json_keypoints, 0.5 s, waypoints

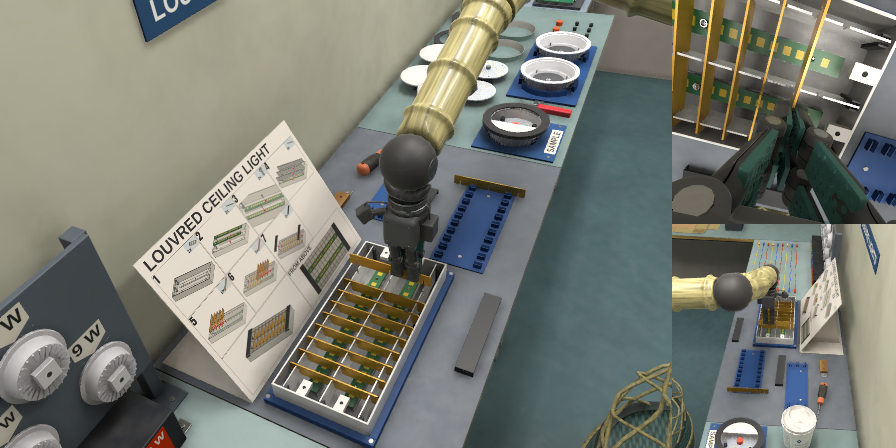R 689 65 86, 1 0 -100, -12 -99 0, 1. Camera 515 742 812, 31 -69 -66, -94 -34 -8
{"arm": {"points": [688.1, 65.1, 205.7, 690.2, 75.5, 85.7, 687.7, 54.8, 85.7]}}

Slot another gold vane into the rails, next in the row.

{"arm": {"points": [688.4, 64.9, 190.0, 690.4, 74.9, 70.0, 688.0, 55.0, 70.0]}}
